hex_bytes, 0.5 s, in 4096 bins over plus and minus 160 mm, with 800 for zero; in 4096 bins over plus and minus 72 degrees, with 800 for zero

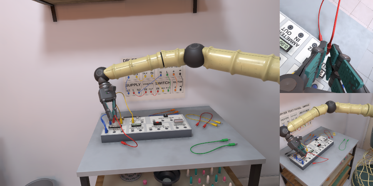R -160 377 827, 22 82 -52, -92 0 -40, 10. Camera 499, -2 30 95, 100 6 0

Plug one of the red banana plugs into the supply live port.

76F819954802816800FFF
